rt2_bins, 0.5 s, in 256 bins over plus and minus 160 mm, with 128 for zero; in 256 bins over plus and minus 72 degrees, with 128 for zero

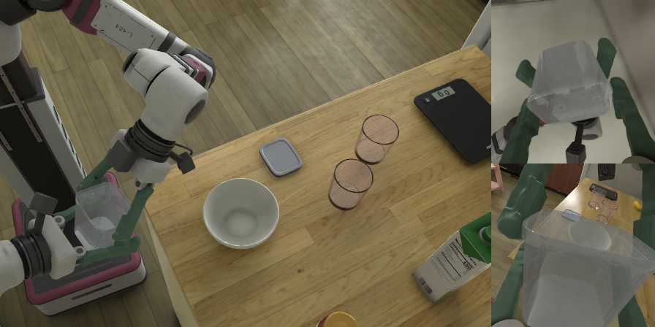R 470 193 191, -27 87 -41, 95 30 1, 89. L 470 189 242, 23 -69 -69, 95 30 2, 88. Camera 836 235 888, -48 24 -84, 38 92 5

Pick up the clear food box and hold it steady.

0 128 128 128 128 128 128 87 128 128 128 128 128 128 0
